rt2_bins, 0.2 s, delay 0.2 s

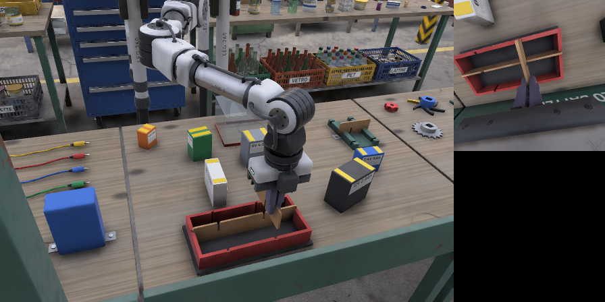R 897 25 900, 0 0 -100, -1 100 0, 3. Base. Camera 1349 -242 1413, -76 27 -59, 30 95 4

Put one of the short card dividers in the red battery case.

0 128 128 128 128 128 128 255 128 128 128
